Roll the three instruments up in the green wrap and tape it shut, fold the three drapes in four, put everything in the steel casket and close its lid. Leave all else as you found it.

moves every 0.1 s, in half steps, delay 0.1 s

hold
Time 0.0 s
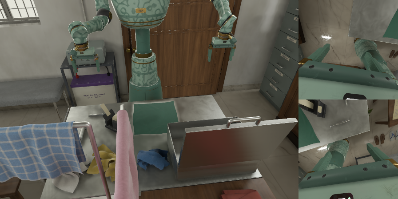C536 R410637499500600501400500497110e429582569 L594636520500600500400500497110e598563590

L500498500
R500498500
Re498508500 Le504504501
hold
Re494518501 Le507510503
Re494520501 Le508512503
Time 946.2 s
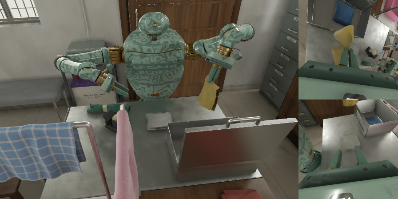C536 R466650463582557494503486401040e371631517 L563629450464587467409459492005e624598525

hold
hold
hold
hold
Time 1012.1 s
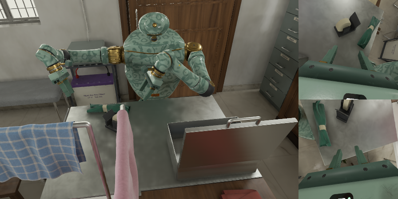C536 R393650464536591477502474403040e364632541 L482654466446584493474491596065e566655479

L427538541496512499500e433534514
L427538541496512499500e434532518
L427536541496512501500
L427538541496512501503
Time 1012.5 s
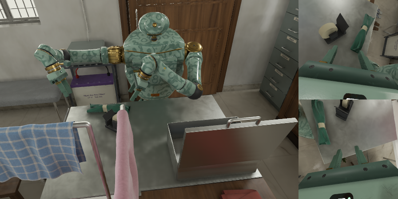C536 R392650464535591477503474403040e364632541 L466662475447584496484495599065e552661481

L429538539494512499500
L429538541494512499500
L427538541496510501500e457494512
L432536536496510501500e470474500
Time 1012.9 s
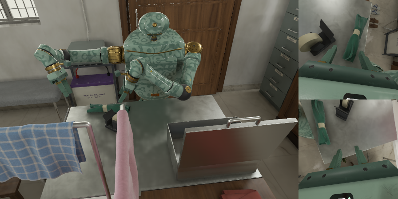C536 R392650464535591477502474403040e364632541 L450670484447585498493498600068e538665486

L460520520496506501500e483478496
L487506508
hold
hold
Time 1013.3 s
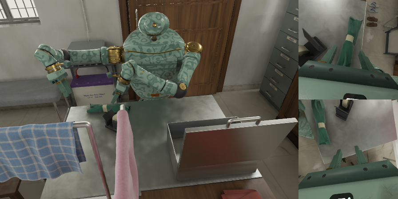C536 R392650464535591477502474403040e364632541 L440675489447585498498501600068e534662486

L502498500
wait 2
L502500500
hold
L502500500
hold
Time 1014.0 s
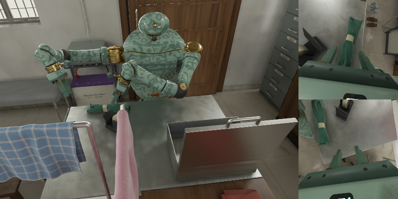C536 R392650464535591477502474403040e364632541 L441675489447585498498500600068e534662486

hold
L482516503500500502500e491506505
L462534503501500506500e487506508
L452542503501500508500e482514515
L456538504499500506500
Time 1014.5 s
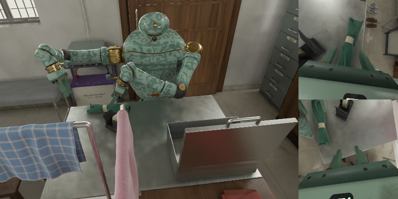C536 R392650464535591477502474403040e364632541 L438678489446584499498500600068e533663487

L474524504499500504500
hold
hold
hold
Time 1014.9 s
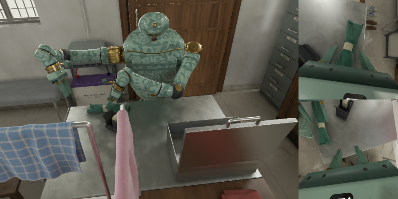C536 R392650464535591477502474403040e364632541 L431685489443582499498500600068e530665490

hold
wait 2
L498500502
hold
hold
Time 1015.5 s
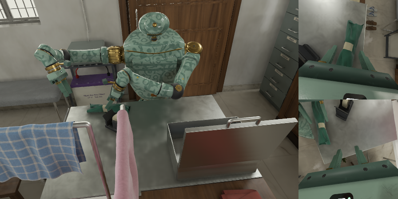C536 R392650464535591477502474403040e364632541 L431685489443582499498500600068e530666490

hold
L500500502
L496504501
L494508501
L494508501
L496508501
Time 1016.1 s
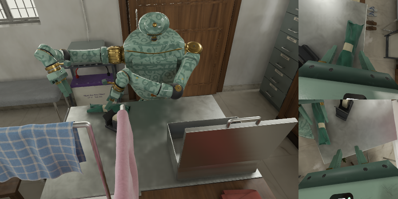C536 R392650464535591477502474403040e364632541 L430686489443582499498500600068e529666490

L496510501
L494510501
L494508501
L494508503
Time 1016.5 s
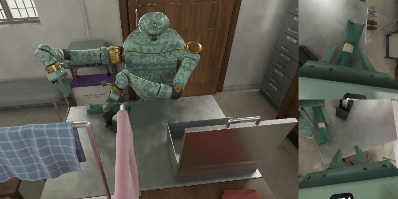C536 R392650464535591477502474403040e364632541 L429688489443582499498500600068e528667491

L496508501
L496508501
L494508501
L494508501
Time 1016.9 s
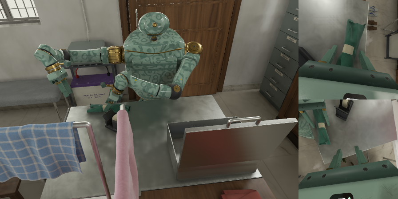C536 R392650464535591477502474403040e364632541 L428690489443582499498500600068e528668492

L494508501
L496510501
L496510501
L494508501
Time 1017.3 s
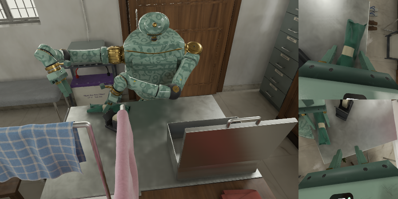C536 R392650464535591477502474403040e364632541 L426692489443582499498500600068e527669493

L494508501
L494508501e499494496
L494508501e501488492
Le501490494
